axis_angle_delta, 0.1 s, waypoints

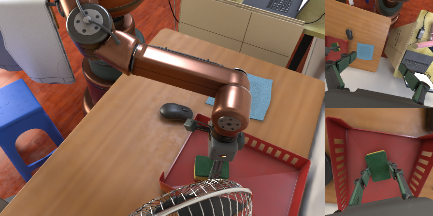R 689 -476 37, 0 -1 -100, -39 92 0, 59. L 511 -8 490, 0 0 -100, 0 100 0, 138. Camera 733 -854 775, -29 53 -80, 88 48 0

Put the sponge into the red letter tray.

right position: 0.0 -0.1 0.0; rotation: 0.70 0.04 0.72 0.8; gripper: 8.8
left position: 0.0 0.0 -0.1
